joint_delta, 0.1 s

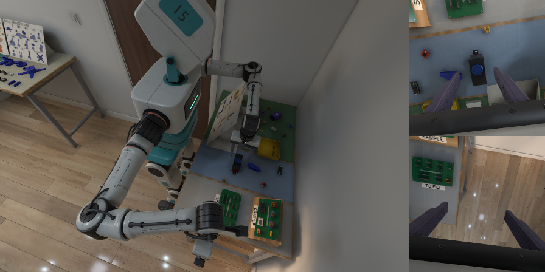R joints 145 87 -127 104 97 -106 17, 358 -483 263, 0 0 -100, 0 -100 0, 128. L joints 94 6 -99 91 94 -81 -7, 410 -39 135, 0 0 -100, -100 1 0, 76. Torso joints 394. Base. Camera 368 -598 971, -16 59 -79, 95 30 3

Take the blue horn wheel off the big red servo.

R500500500500500500500500 L492500495500492506500467 B500500500
